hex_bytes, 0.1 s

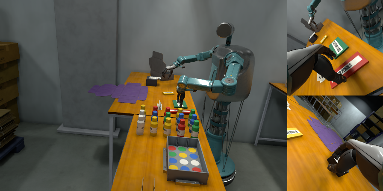R 262 551 2101, -25 96 -8, -92 -26 -29, 30, tips 15 24 124, 21 69 125, 4 69 125. L 304 584 1474, 0 100 0, -3 0 -100, 75, tips 15 -2 125, 21 -91 125, 4 -92 125. Base. Camera 658, 2 34 94, 100 -6 0

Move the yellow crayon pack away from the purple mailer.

800800800800800800AF68008008008008008008008008007DE6EB7FC7FE7FF7C52BB7FF8388007FF7D47FD8017DE7FD800800800
